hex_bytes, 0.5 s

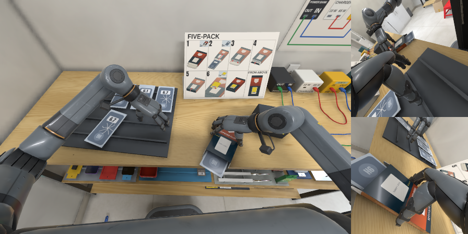R 207 508 285, 4 100 6, -84 0 54, 96, tips 17 -14 122, 29 102 125, 6 100 125, -17 99 121. L -95 474 332, 4 100 6, -94 1 33, 93, tips 17 8 123, 29 -101 125, 6 -101 125, -13 -40 67. Base. Head -4 53. Camera 533, 0 80 61, 100 0 0

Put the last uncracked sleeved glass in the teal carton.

80080080080080080021B8008008008008008008008008007F380C80455EFD17CA7D885461D08C800800800800800800800800800800800800800800800800800
